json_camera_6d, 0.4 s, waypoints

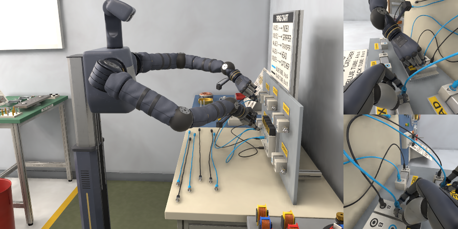R 401 62 1597, 78 61 13, 4 -26 96, 1, tips 15 35 124, 16 58 126, 7 44 74, -10 40 65, -21 39 59. L 412 -76 1662, 77 64 2, 19 -26 95, 1, tips 15 -34 125, 16 -57 126, 6 -44 74, -10 -40 66, -21 -39 59. Base. Camera 604, -3 -97 -26
{"right": {"position": [0.401, 0.062, 1.597], "rotation": [-0.619, 0.750, 0.232, 0.043, -0.262, 0.964], "gripper": 0.001, "thumb": [0.015, 0.035, 0.124], "index": [0.016, 0.058, 0.126], "middle": [0.007, 0.044, 0.074], "ring": [-0.010, 0.040, 0.065], "little": [-0.021, 0.039, 0.059]}, "left": {"position": [0.412, -0.076, 1.662], "rotation": [-0.611, 0.723, 0.323, 0.191, -0.261, 0.946], "gripper": 0.001, "thumb": [0.015, -0.034, 0.125], "index": [0.016, -0.057, 0.126], "middle": [0.006, -0.044, 0.074], "ring": [-0.010, -0.040, 0.066], "little": [-0.021, -0.039, 0.059]}, "base": [0.000, 0.000, 0.000]}

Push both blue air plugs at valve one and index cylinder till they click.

{"right": {"position": [0.409, 0.062, 1.596], "rotation": [-0.620, 0.750, 0.232, 0.043, -0.262, 0.964], "gripper": 0.000, "thumb": [0.018, 0.062, 0.113], "index": [0.022, 0.028, 0.112], "middle": [0.007, 0.044, 0.068], "ring": [-0.010, 0.040, 0.061], "little": [-0.020, 0.040, 0.055]}, "left": {"position": [0.421, -0.076, 1.662], "rotation": [-0.610, 0.724, 0.323, 0.191, -0.261, 0.946], "gripper": 0.000, "thumb": [0.018, -0.065, 0.111], "index": [0.022, -0.030, 0.112], "middle": [0.006, -0.044, 0.069], "ring": [-0.010, -0.040, 0.062], "little": [-0.020, -0.039, 0.055]}, "base": [0.000, 0.000, -0.001]}
